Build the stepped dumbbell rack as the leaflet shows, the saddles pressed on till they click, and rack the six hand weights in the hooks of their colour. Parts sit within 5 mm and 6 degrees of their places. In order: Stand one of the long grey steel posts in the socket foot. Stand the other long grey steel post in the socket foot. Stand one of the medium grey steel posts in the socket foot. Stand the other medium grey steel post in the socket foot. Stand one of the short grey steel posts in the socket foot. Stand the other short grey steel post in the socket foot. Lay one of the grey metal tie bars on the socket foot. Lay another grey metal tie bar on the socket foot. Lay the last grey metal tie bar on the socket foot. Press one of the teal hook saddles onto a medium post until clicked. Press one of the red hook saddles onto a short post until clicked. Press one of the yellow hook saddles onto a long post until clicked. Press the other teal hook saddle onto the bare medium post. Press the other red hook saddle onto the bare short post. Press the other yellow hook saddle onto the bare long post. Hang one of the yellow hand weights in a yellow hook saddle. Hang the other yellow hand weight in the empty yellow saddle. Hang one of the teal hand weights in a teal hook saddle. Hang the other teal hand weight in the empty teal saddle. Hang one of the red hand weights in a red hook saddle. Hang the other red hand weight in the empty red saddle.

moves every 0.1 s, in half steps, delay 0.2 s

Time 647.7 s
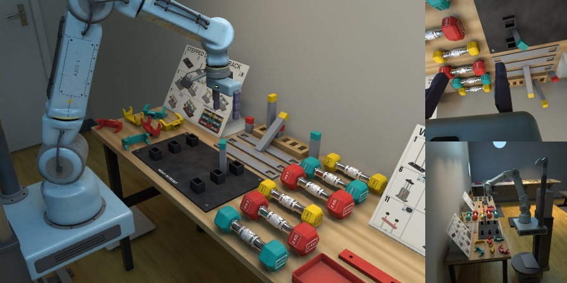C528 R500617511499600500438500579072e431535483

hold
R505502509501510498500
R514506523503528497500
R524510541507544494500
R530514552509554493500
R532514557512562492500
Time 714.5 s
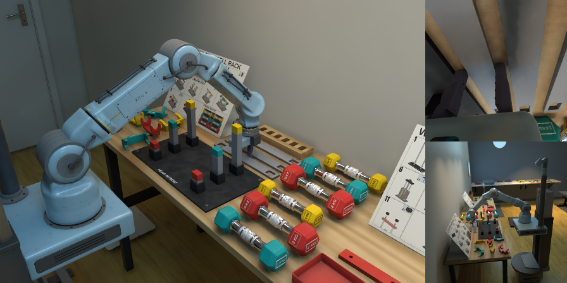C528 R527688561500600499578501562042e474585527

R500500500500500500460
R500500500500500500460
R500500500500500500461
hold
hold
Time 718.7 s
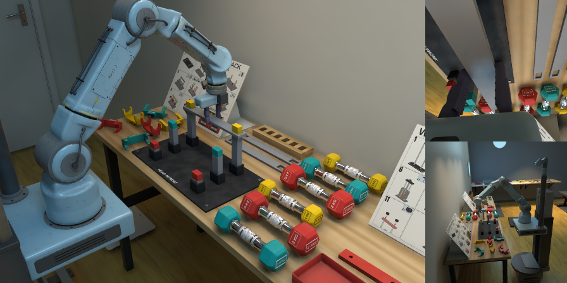C528 R499652564499600499579501561035e448554519

R500574500
R500570500
R500564500
R500550500
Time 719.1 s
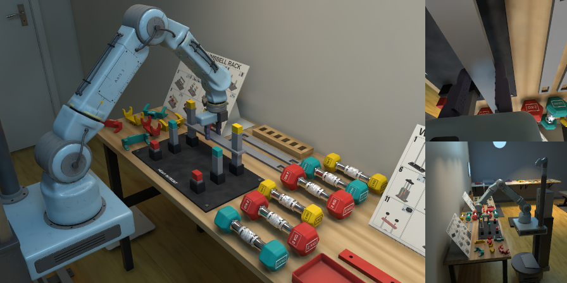C528 R499668564500600498579501561035e453560525

R500530500
R500512500
hold
hold
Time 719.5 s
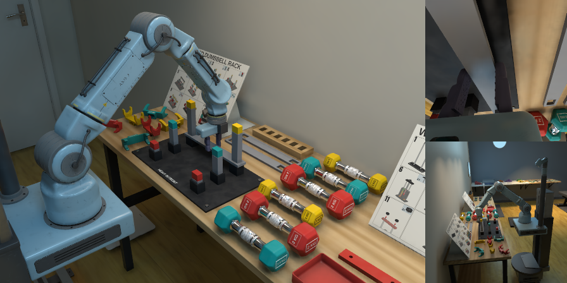C528 R499677564500600498579501561035e456566528

R502502501500500500510
R502500501
hold
hold
hold
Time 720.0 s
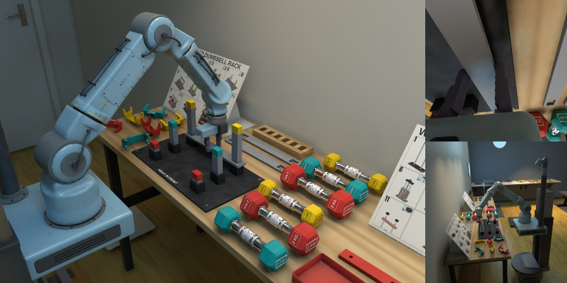C528 R499677564500600498579501562042e457566528

hold
hold
R500476500
R507456503
R538464507
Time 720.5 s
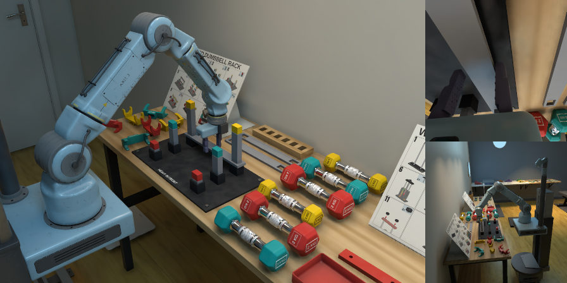C528 R499677564500600498579501561046e457566528

R575490512e539532495
R601512517e560558501
R608520517
R606524521
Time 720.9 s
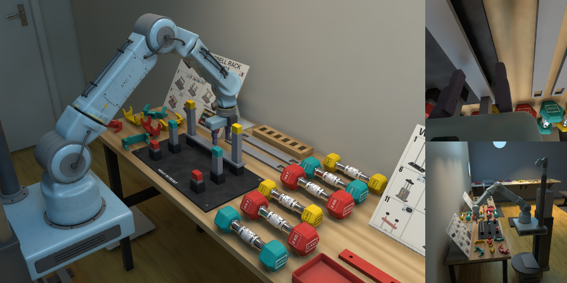C528 R510671566500600498579501561046e459567527

R601522517
R583518513
R561514510503500499500
R530508506
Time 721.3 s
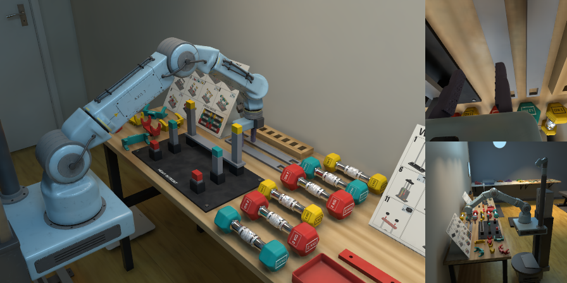C528 R533676569499600498579502561046e472584529

hold
hold
hold
R500518500500498500500
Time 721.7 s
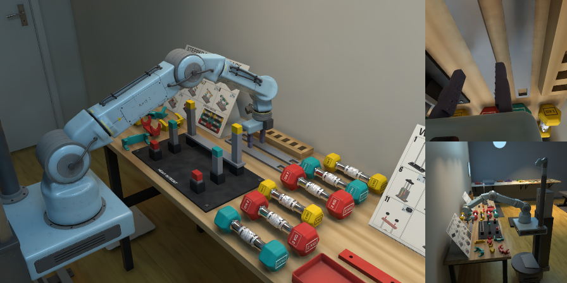C528 R538677570499600499579501561046e477592529

R498534499
R498544499
R498540499
R496532498
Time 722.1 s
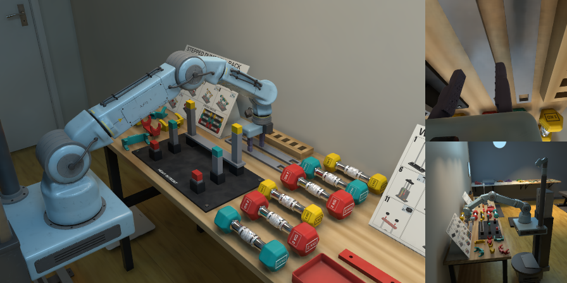C528 R538682570499600499578501562046e477594530

R497520497
R498508499
R500502500
hold
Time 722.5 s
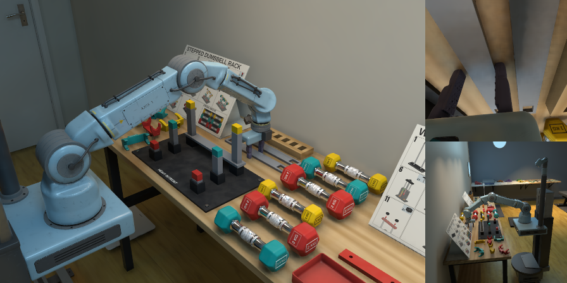C528 R537688570500600499578501562046e478597530

R500500500500500500460
R500500500500500500460
R500500500500500500460
R500500500500500500464
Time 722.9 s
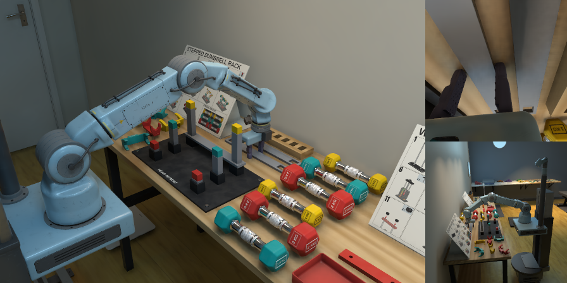C528 R537688570500600499578501562040e478597530

hold
hold
hold
hold
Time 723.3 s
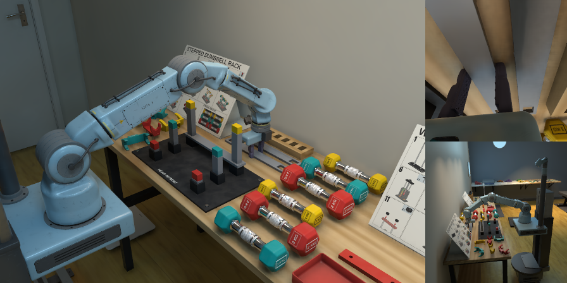C528 R537688570499600499578501562035e478597530

R497472497
R493442495
R487408490
R480392485
R475380481
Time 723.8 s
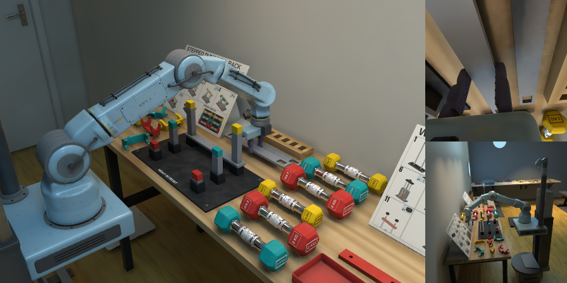C528 R536680569500600499578501562035e477593529

R472378479
R466384477e457422467
R456388475e452422465
R438400467e440416462
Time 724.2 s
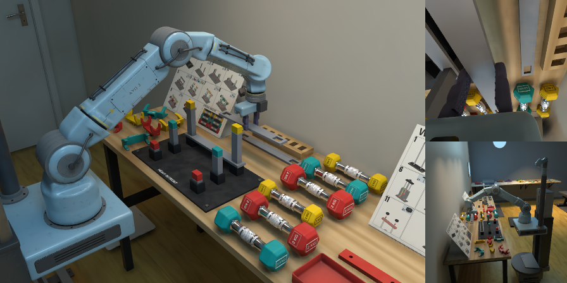C528 R531655565500600499578501562035e469575525

R420420462e430416460
R405458458e426422460
R392490457497502501500e425432462
R386512463
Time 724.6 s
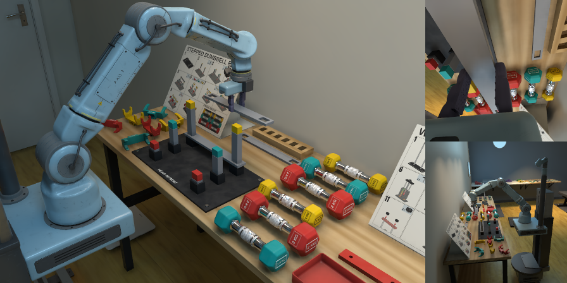C528 R517636558500600500578500562035e456557516

R386524472
R397546487
R416564499
R451566503
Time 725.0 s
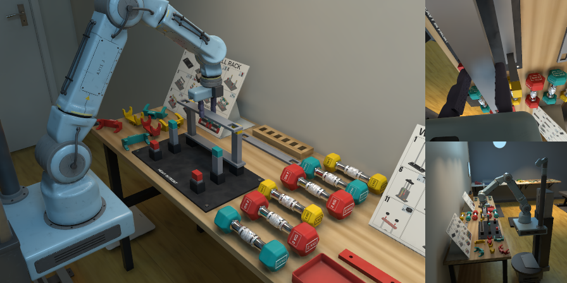C528 R493640551500600499579501561035e440545509

R478558501
R494532500
hold
hold
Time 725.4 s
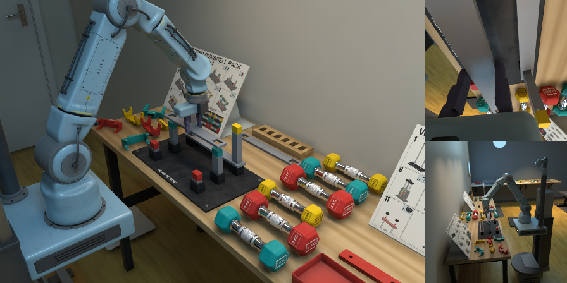C528 R483653551499600498579502561035e439545512

hold
R502500501
R500504500
R500508500
R500510500
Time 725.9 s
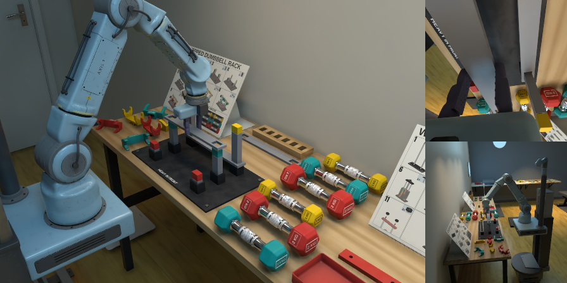C528 R483654551499600498579501561035e439546513

R500510500
R500510500
R500510500
R500508500
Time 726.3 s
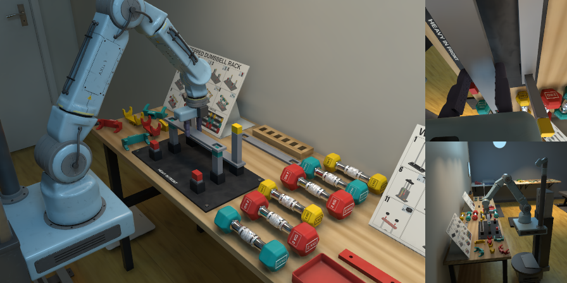C528 R483656551500600498579501561035e440547514

hold
hold
hold
R500518500
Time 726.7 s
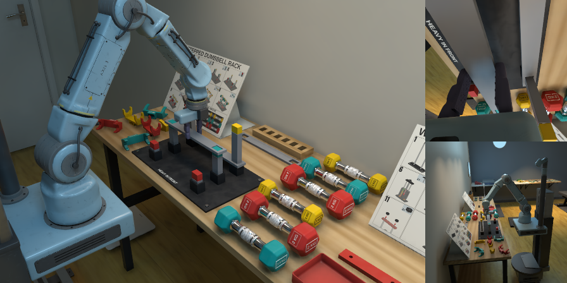C528 R483658551499600498579502561035e441547514

R500540500
R500554500
R500558500
R500556500
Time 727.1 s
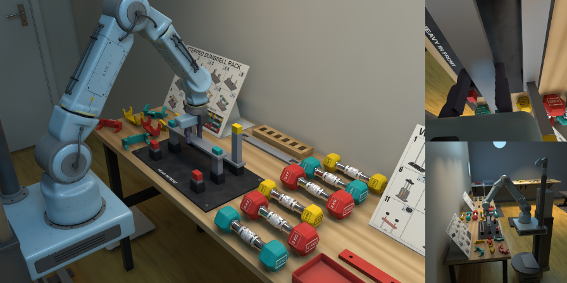C528 R483664551499600498579502561035e443549516

R500550500
R500534500
R500522500
R500510500
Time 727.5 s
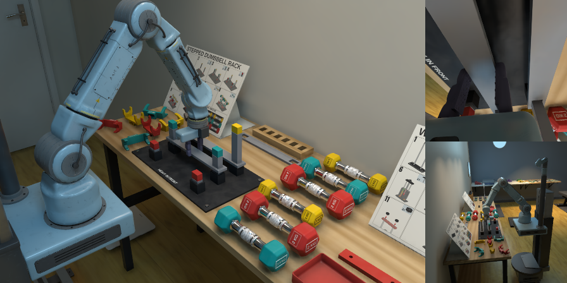C528 R483675551499600498579502561035e448555522

hold
hold
R502500501500500500510
R504500502
hold
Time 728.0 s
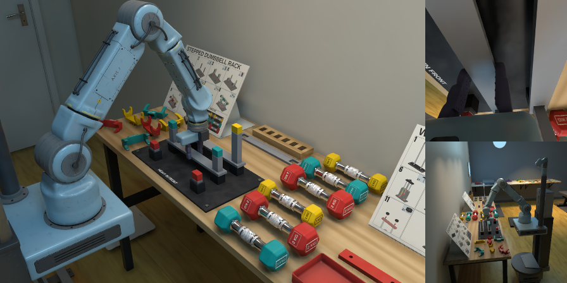C528 R483677551499600498579501561035e450557523

hold
hold
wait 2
R500472500
R507450503
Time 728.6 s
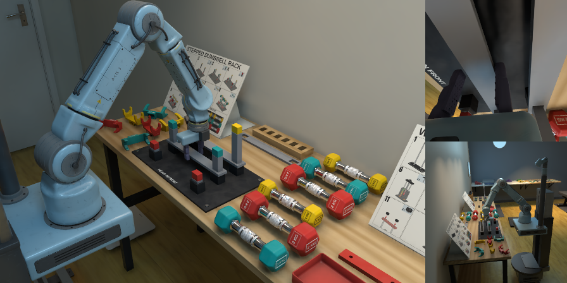C528 R484677552499600498579501561046e450557523

R543456520e508496486
R586484538
R611500547
R614502548
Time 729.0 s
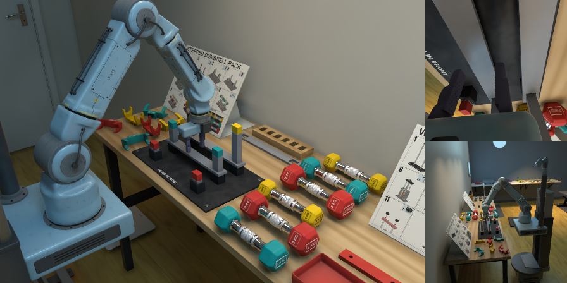C528 R488670554500600499579501561046e449555520

R612506547
R614508548
R607508545
R598508541503500499500
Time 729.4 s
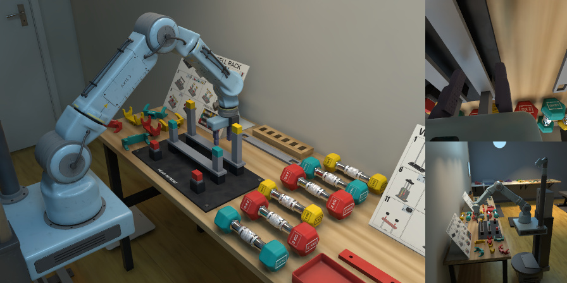C528 R512670564499600498579502561046e461568525

R585508536
R568510529
R557510524
R557510524
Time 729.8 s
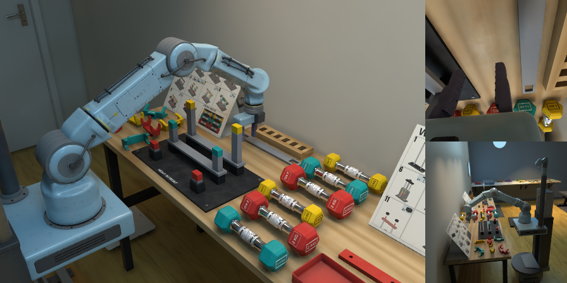C528 R533672572499600499579502561046e472586530

R550510521
R533512514
R522514509
R522514509
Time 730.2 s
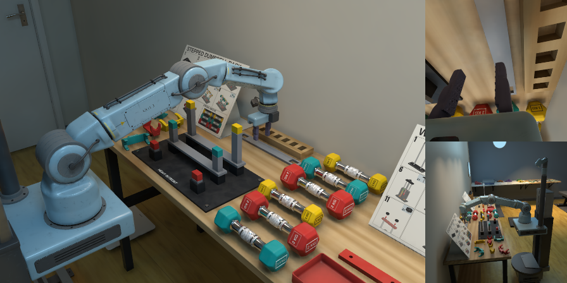C528 R545674577499600499579502561046e479604533

R522514509
R513510505
hold
hold
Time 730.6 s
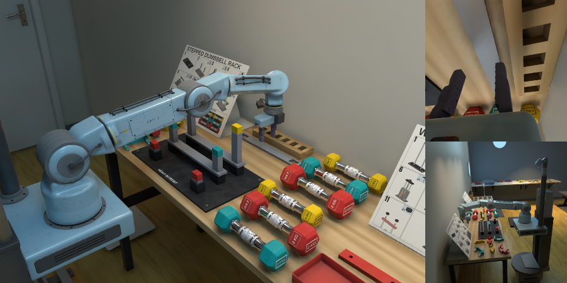C528 R549676579499600499579501561046e483620534

R501502503
hold
hold
hold
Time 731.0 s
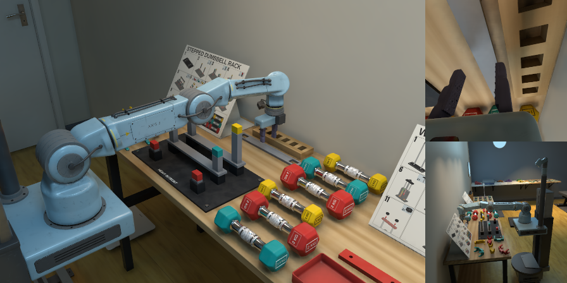C528 R550677580499600499579501561046e483624534

hold
R500516500
R498534499
R498544499
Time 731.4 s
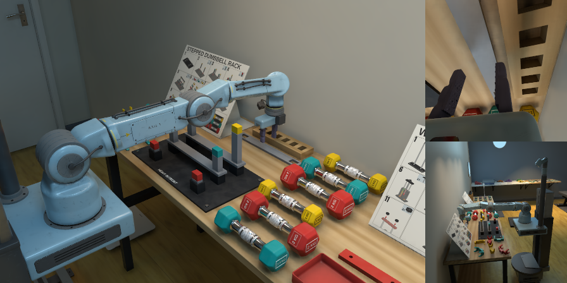C528 R550677580500600499579501561046e483625534

R499540502
R498532499
R496522498
R496506498
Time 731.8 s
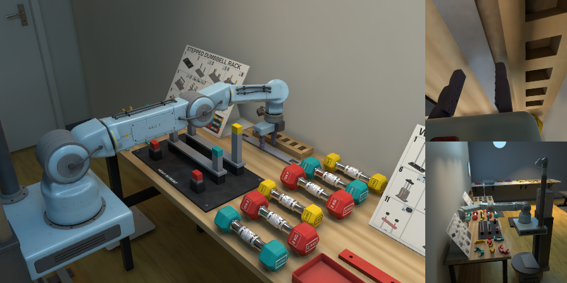C528 R550685580499600499579501561046e483627534

hold
hold
R500500500500500500460
R500502500500500500460
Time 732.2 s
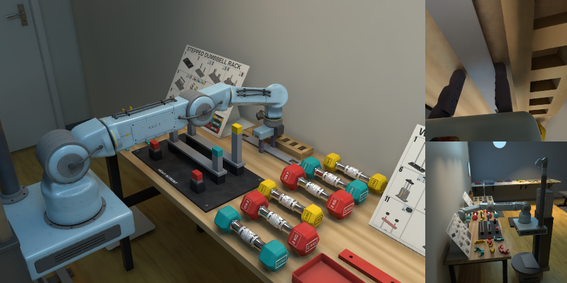C528 R549688579499600499579501561046e483625534

R500502500500500500460
R500498500500500500462
hold
hold
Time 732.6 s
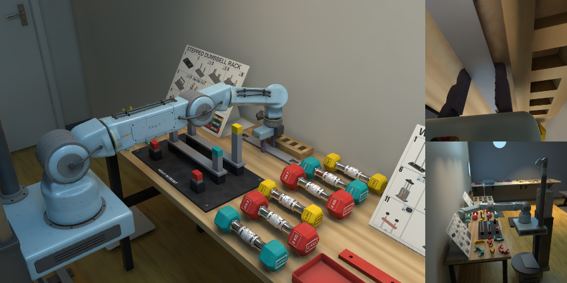C528 R549688579499600499579501561036e483625534

hold
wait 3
R501498498
hold
hold
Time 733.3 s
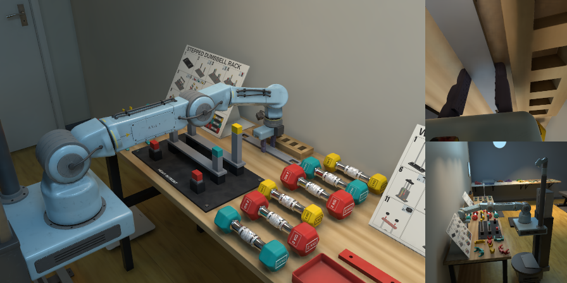C528 R549688579500600499579501561035e483625534

R500498500
hold
R500492500
R500468500
R500436500
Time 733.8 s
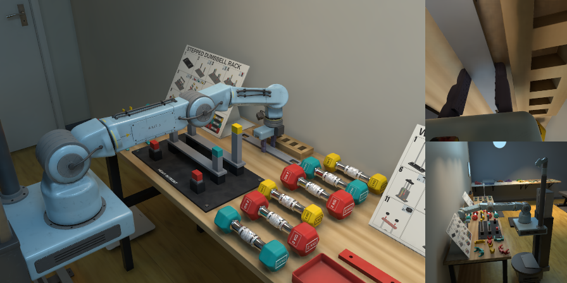C528 R549688579499600499579501561035e483626534

R498402499
R496382498
R491372496
R484378491
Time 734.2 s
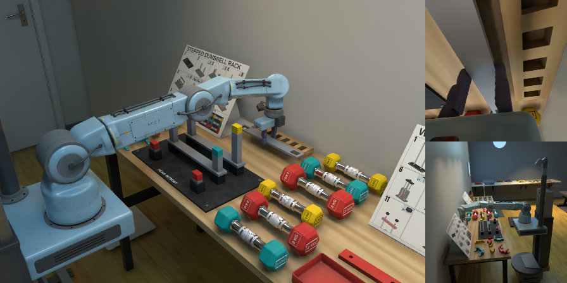C528 R550676579500600499579501561035e482620534

R479406489
R472434488
R471450488
R469448485
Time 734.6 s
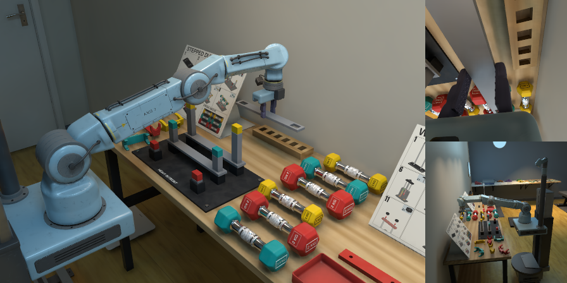C528 R547651578500600499579501561035e479604532

R463452480e468416478
R451460477e460408472
R443462472
R435466468
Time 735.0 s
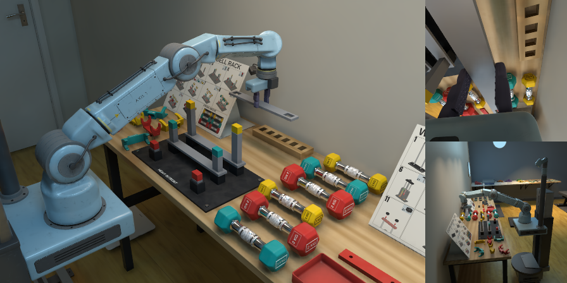C528 R540641575500600499579501561035e472585529

R429478463
R419486461
R408490457
R397496450
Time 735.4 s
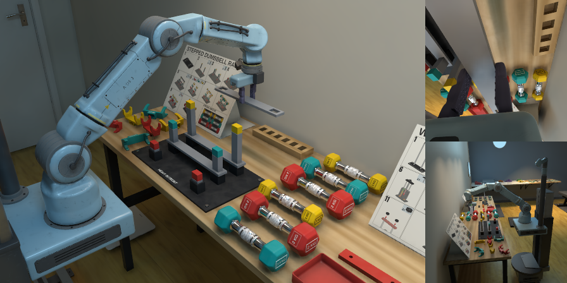C528 R527634568500600499579500561035e461565522

R391500445
R389504445
R390510443
R387522444
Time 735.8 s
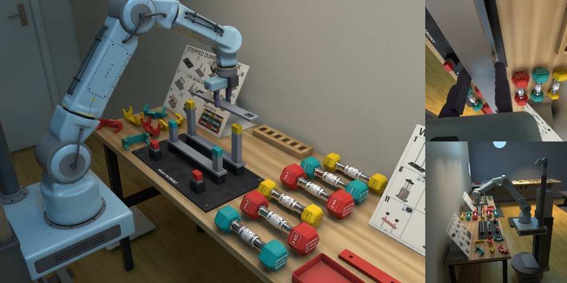C528 R505634558500600500579500561035e445549513

R394540447
R403562453
R423584461
R446602473
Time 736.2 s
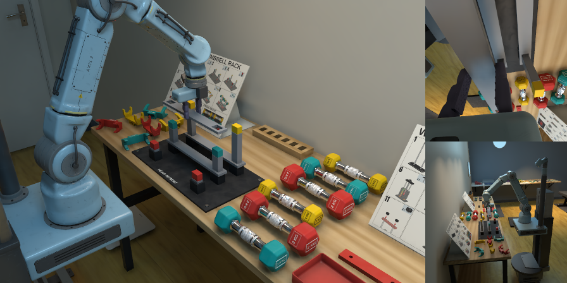C528 R481639546500600500579500561035e430539504

R466602483
R482582490e543530538
R493554495e535524525
R498524499e517512511
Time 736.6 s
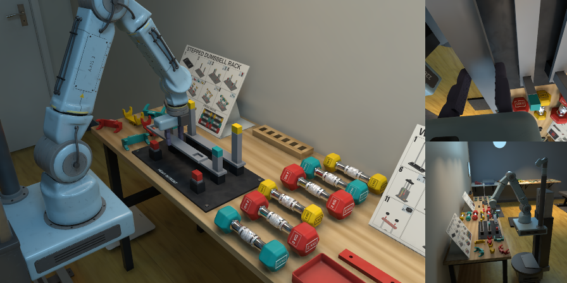C528 R468660540500600499579501561035e432541509

hold
hold
hold
R502500501
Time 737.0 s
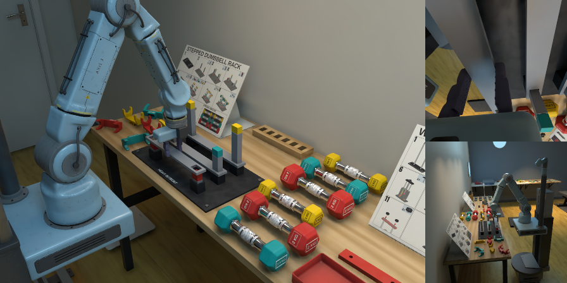C528 R467667539500600499579501561035e437545512

R503504499
R503508499
R502510501
R500510500
R500510500
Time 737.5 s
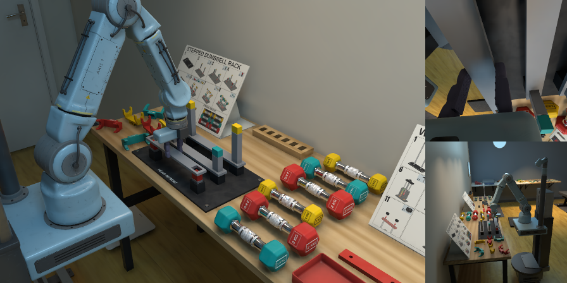C528 R467668539499600499579501561035e438545513

R500508500
R500506500
hold
hold
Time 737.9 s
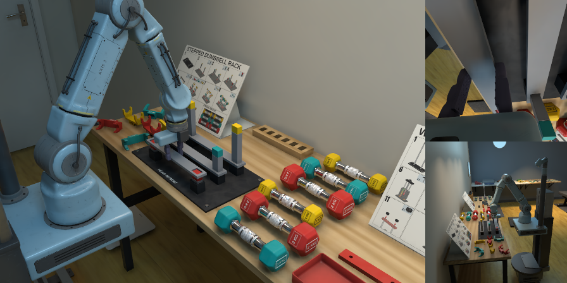C528 R468671539499600499579501561035e440547514

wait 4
R499500502
hold
hold
R501500498
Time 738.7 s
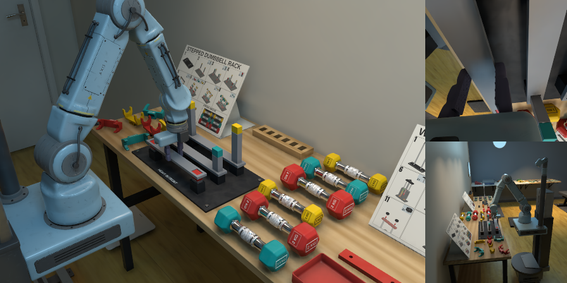C528 R467671539499600499579501561035e440547515

R500514500
R500528500
R500528500
R498518499
R500506500
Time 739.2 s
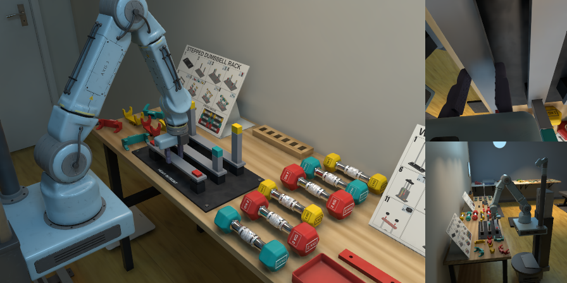C528 R468674539499600499579501561035e442549517

R500502500
hold
hold
R502500501500500500510
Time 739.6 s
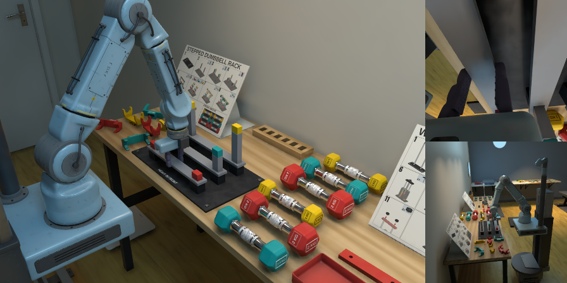C528 R468677539499600499579501561035e443550518

R504500502
hold
hold
hold
hold
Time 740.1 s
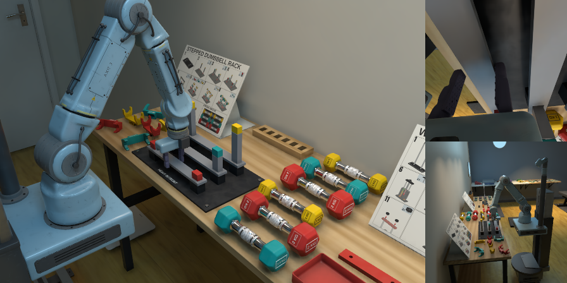C528 R468677539499600499579501561046e444551518

hold
R500474500
R497448503502500501500
R484434522509502504500
R471436549515504511500
R455454576521506513500
